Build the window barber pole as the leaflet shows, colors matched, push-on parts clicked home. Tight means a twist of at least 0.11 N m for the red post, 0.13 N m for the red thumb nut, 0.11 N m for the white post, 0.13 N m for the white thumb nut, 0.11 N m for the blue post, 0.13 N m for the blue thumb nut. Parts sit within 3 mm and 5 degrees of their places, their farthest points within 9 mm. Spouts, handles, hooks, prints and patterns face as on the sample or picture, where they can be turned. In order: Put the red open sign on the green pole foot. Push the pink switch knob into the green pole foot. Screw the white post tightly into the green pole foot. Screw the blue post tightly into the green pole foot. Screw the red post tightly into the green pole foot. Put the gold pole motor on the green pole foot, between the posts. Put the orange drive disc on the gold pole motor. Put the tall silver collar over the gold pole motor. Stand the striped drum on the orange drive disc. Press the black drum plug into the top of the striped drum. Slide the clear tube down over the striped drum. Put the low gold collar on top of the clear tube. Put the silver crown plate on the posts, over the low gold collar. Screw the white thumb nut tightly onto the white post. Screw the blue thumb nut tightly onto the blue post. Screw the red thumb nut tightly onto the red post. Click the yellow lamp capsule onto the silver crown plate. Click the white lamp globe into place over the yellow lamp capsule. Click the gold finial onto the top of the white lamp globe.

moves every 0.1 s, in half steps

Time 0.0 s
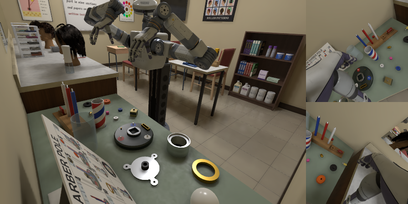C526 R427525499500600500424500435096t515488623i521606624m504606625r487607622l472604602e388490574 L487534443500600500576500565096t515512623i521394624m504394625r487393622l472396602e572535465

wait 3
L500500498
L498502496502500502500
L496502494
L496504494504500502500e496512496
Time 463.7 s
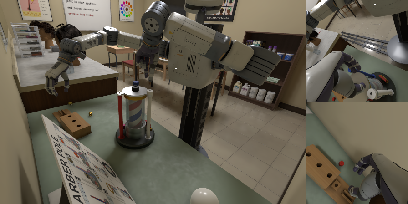C526 R391577423500600501451500413037t515521624i524573625m506573625r490540566l479539560e432517523 L502544399495600495521496402034t515477624i523429625m506429625r490460566l479461559e578522367

R478566419498476500500 L586480428496470508500e619500477
R478568419498476500500 L586482424494470508500e616500487
R480566419498478502500 L584484422494472508500e612502495
R482562427500480502500 L580494418494470508500e608510501
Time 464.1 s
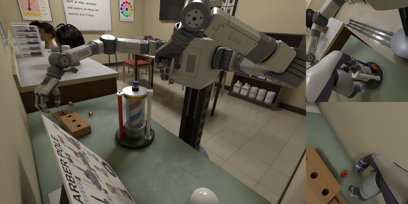C526 R387591407500600500466500406037t515521624i524573625m506573625r490540566l479539560e433528503 L519540383490599489542494409034t515477624i523429625m506429625r490460566l479461559e602522364

R486556440500482500500 L574506416494468510500e602514507
R491548466 L564526412494468510500e590522510
R494538484498496502500 L553540407494468508500e582524514
R496518498 L538554411494470508500
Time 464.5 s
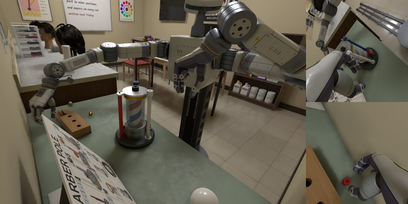C526 R386600400500600500472500404037t515521624i524573625m506573625r490540566l479539560e437537490 L531546364487598483561494421034t515477624i523429625m506429625r490460566l479461559e621526366

L528564413492470508500
R498500500500500500500 L524570413492470508500
L522572413494472508500
L522572411494470510500
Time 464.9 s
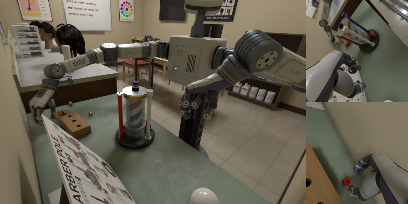C526 R386600400500600500472500404037t515521624i524573625m506573625r490540566l479539560e437538489 L536560346486596476576495436034t515477624i523429625m506429625r490460566l479461559e630532369

L522572411494470510500
R500498502 L522570413492470508500
L522570415492472508500e518516508
L520566419494474508500e516512508
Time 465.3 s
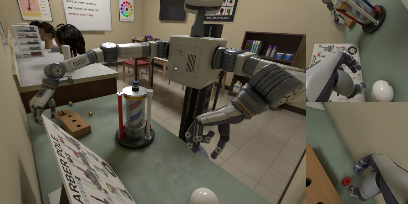C526 R385600401500600500472500404037t515521624i524573625m506573625r490540566l479539560e437538490 L540574328486594468588497453034t515477624i523429625m506429625r490460566l479461559e635536371

L518560426494476508500
L513546446496482506500
L509530464496488504500
L504514482
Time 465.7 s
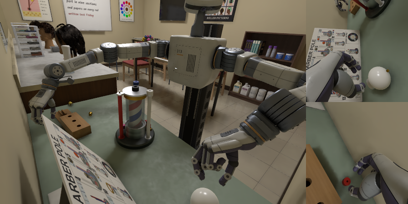C526 R386600400500600500472500404037t515521624i524573625m506573625r490540566l479539560e437538490 L543582318487593465593500463034t515477624i523429625m506429625r490460566l479461559e636539371

hold
hold
hold
R500518500
R502536498
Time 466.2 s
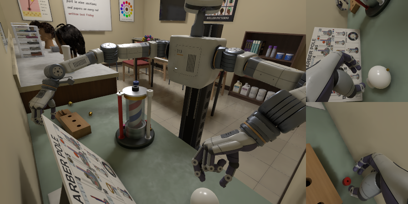C526 R386602400500600500472500404037t515521624i524573625m506573625r490540566l479539560e437538489 L543583318487592464593500464034t515477624i523429625m506429625r490460566l479461559e636539371

R502548498
R500548498
R500542500
R500532500
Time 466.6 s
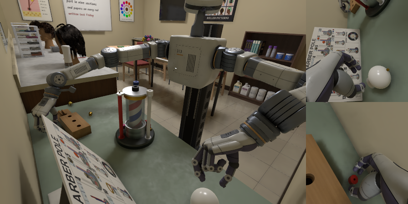C526 R386611400500600500472500404037t515521624i524573625m506573625r490540566l479539560e439544487 L543583318487592464593499464034t515477624i523429625m506429625r490460566l479461559e636539371

R500518502
R500508500
hold
hold
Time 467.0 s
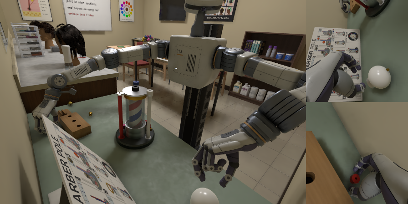C526 R386613400500600500472500404037t515520624i524573625m506573625r490540566l479539560e439546487 L543583318487592464593499464034t515477624i523429625m506429625r490460566l479461559e636539371

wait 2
Rt500505500i500495500m500495500
hold
Ri500495500m500495500
Rt500504500i500495500m500495500
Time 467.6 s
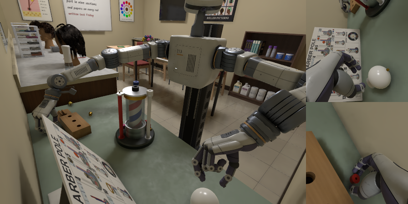C526 R386613400500600500472500404028t515524624i524568625m506567625r490540566l479539560e439546487 L543583318487592464593499464034t515477624i523429625m506429625r490460566l479461559e636539371

Ri500495500m500495500
Rt500504500i500495500m500495500
Rt500504500i500495500m500495500
Rt500504500i500495500m500495500
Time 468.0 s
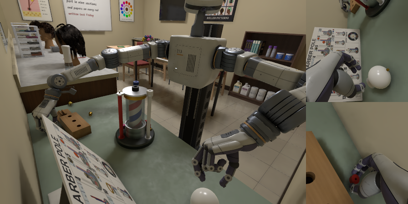C526 R386613400500600500472500404021t515527624i524562625m506562626r490540566l479539560e439546486 L543583318487592464593499464034t515477624i523429625m506429625r490460566l479461559e636539371

Rt500501500i500495500m501500500
Rt500504499i499499499m500498499
Rt501509498i499497499m500496498r500500499l500500498
Rt501515496i498495498m500493497r500500497
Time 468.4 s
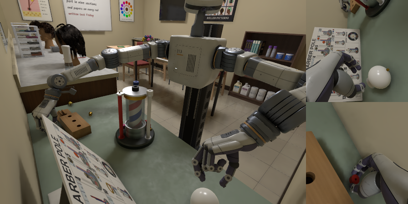C526 R386613400500600500472500404018t515527624i524561625m506561625r490540565l479539559e439546486 L543583318487592464593499464034t515477624i523429625m506429625r490460566l479461559e636539371

Rt501516496i499493498m500493497l501500497
Rm500492497r500500497
Ri499493498m499492497r500500497l501501497
hold
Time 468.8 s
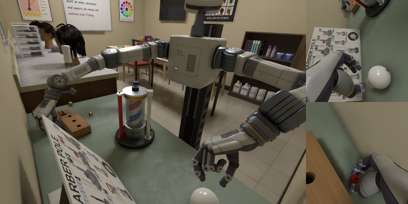C526 R386613400500600500472500404017t515528624i524560625m506561625r491540561l479540556e439546486 L543583318487592464593499464034t515477624i523429625m506429625r490460566l479461559e636539371

Rr500500497l500500498
Rr499500497l500500498
R500490500
R500472500t502515496m500493497r500501498l500501498
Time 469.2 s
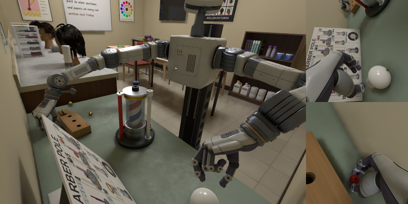C526 R386612400500600500472500404017t515528624i524560625m506561625r490540558l479540553e439545487 L543583317487592464593499464034t515477624i523429625m506429625r490460566l479461559e636539371

R512452492500496500500
R535442479500490500500
R559440466500482500500r499501499l500501499e494458504
R573440458500478500500e496460496
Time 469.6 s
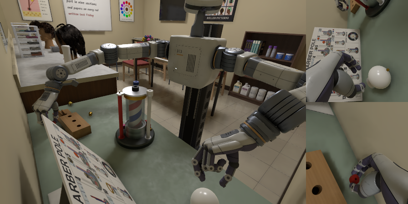C526 R394600395500600500480500402017t515528624i524560626m506561625r490542557l478541552e438539489 L543583318487592464593499464034t515477624i523429625m506429625r490460566l479461559e636539371

R581438454500474500500e500462488
R583436452500474498500t501515496r500501499e504468482
R583438452500474498500e511468474
R583440452500474500500e513472472
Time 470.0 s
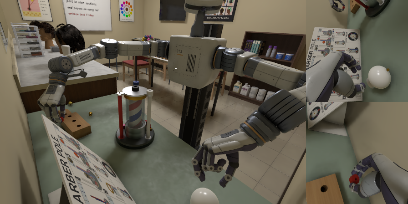C526 R411588386500600500499500400017t515529624i524560626m506561625r490542556l478542551e439532486 L543583318487592464593499464034t515477624i523429625m506429625r490460566l479461559e636539371

R583438456500474500500e515468476
R587438466500474500500
R589434476500474500500
R592434489500474500500
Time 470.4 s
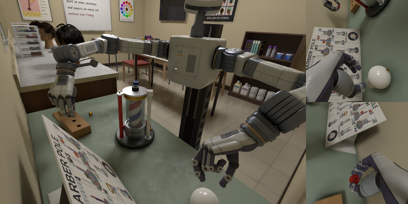C526 R428575379499600500517500401017t515529624i524560626m506561625r490542556l478542551e441525482 L543583318487592464593499464034t515477624i523429625m506429625r490460566l479461559e636539371

R590436500500474498500
R590438510500474498500e500460514
R592438517500474498500e500460516
R591438521500476500500
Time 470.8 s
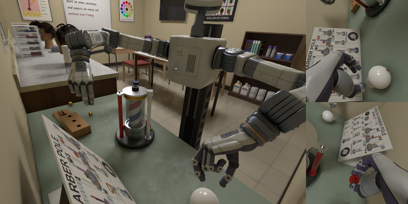C526 R447562382500600500534500406017t515529624i524560626m506561625r490542556l478542551e441517484 L543583318487592464593499464034t515477624i523429625m506429625r490460566l479461559e636539371

R593438523500474500500 L500500500
R591438523500474500500
R587444522502476498500
R581452520502478498500e508474498
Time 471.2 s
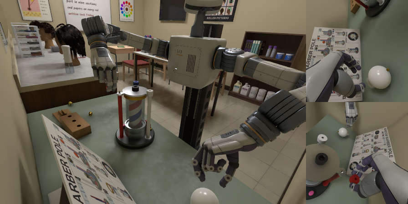C526 R465550386499600500550500413017t515529624i524560626m506561625r490542556l478542551e441512486 L543583318487592464593499464034t515477624i523429625m506429625r490460566l479461559e636539371

R564474516500482498500e506480498
R536504509500490500500e502494498
R512520502
hold
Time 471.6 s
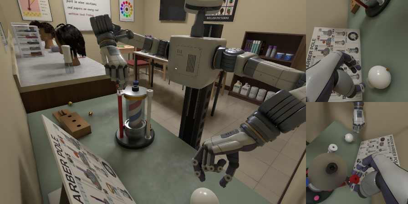C526 R472550388499600500556500417017t515529624i524560626m506561625r490542556l478542551e442510486 L543583318487592464593499464034t515477624i523429625m506429625r490460566l479461559e636539371

R500504500
hold
hold
R498508502500500498500
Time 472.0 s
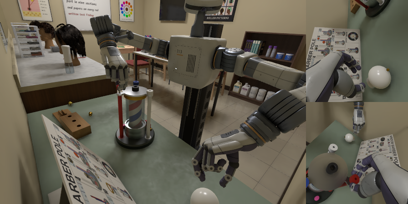C526 R472551388500600500555500417017t515529624i524560626m506561625r490542556l478542551e442510486 L543583318487592464593499464034t515477624i523429625m506429625r490460566l479461559e636539371

R496516502498500496500
R496520502498500496500
R498516500
hold
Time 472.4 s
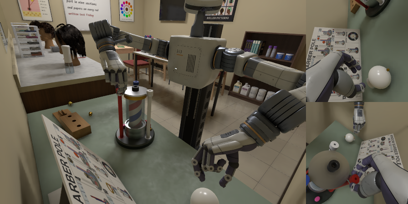C526 R472554388502600499555498417017t515529624i524560626m506561625r490542556l478542551e441513487 L543583318487592464593499464034t515477624i523429625m506429625r490460566l479461559e636539371

R502504500
hold
hold
R500502502502512502500
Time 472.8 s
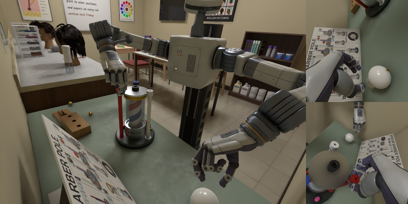C526 R472554388502600499555498416017t515529624i524560626m506561625r490542556l478542551e441513487 L543583318487592464593499464034t515477624i523429625m506429625r490460566l479461559e636539371

R500502502502530504500t502516495i498492497e504466514
R500502502502554504500e509440524
R500502502502574502500
R500502502500586500500e532414513
